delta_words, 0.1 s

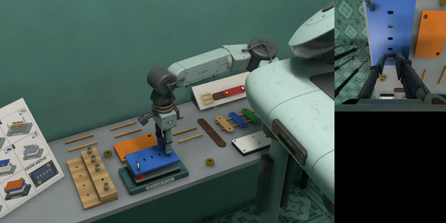R -46 882 1091, 0 100 0, -41 0 91, 28. Base. Camera 1774, -3 57 82, 100 5 0

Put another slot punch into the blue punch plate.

R left 21 up 29 near 12 B500500500
